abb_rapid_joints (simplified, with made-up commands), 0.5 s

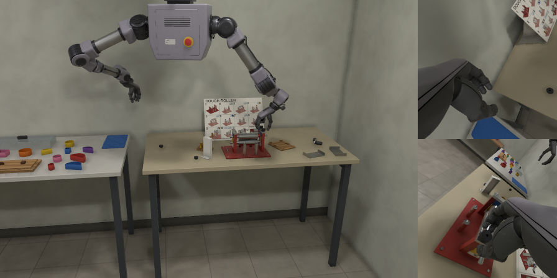R joints -2 36 76 71 -92 -114, 297 -438 163, 0 0 -100, -21 98 0, 35, tips 15 22 124, 23 72 126, 5 72 125, -11 40 66, -27 38 60. L joints -46 62 126 25 -32 26, 318 385 311, 1 0 -100, -94 34 -1, 31, tips 15 -24 124, 23 -70 125, 5 -70 125, -13 -70 121, -33 -71 109. Torso joints 762. Base. Camera -1744 -383 822, 93 13 -34, 14 -99 0
T_ROB_R: MoveAbsJ [-2.1,36.1,76.4,71.2,-91.5,-113.9], v10, fine, tool0;
T_ROB_R: g_MoveTo 35.0;
T_ROB_R: Set_thumb [14.7,21.7,124.2];
T_ROB_R: Set_index [22.7,71.5,125.6];
T_ROB_R: Set_middle [5.0,71.9,125.4];
T_ROB_R: Set_ring [-11.3,40.2,66.1];
T_ROB_R: Set_little [-27.0,37.5,59.5];
T_ROB_L: MoveAbsJ [-45.8,61.5,125.9,24.8,-32.1,25.7], v10, fine, tool0;
T_ROB_L: g_MoveTo 30.9;
T_ROB_L: Set_thumb [14.7,-24.0,124.2];
T_ROB_L: Set_index [22.5,-69.9,125.4];
T_ROB_L: Set_middle [5.0,-69.9,125.2];
T_ROB_L: Set_ring [-12.9,-70.2,121.4];
T_ROB_L: Set_little [-33.1,-71.1,109.4];
Set_torso [762.3];
Set_base [0.0,0.0,0.0];

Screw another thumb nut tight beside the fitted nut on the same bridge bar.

T_ROB_R: MoveAbsJ [-2.3,36.3,76.6,71.6,-91.1,-113.2], v10, fine, tool0;
T_ROB_R: g_MoveTo 19.2;
T_ROB_R: Set_thumb [14.8,29.1,124.2];
T_ROB_R: Set_index [21.4,62.0,125.6];
T_ROB_R: Set_middle [5.0,62.9,125.4];
T_ROB_R: Set_ring [-11.5,40.1,65.4];
T_ROB_R: Set_little [-27.0,37.5,59.6];
T_ROB_L: MoveAbsJ [-45.7,61.5,125.9,24.9,-32.1,25.6], v10, fine, tool0;
T_ROB_L: g_MoveTo 31.0;
T_ROB_L: Set_thumb [14.6,-24.1,124.2];
T_ROB_L: Set_index [22.2,-69.9,125.4];
T_ROB_L: Set_middle [5.0,-69.4,125.2];
T_ROB_L: Set_ring [-12.4,-70.3,121.4];
T_ROB_L: Set_little [-32.9,-71.3,109.4];
Set_base [0.0,0.2,0.0];
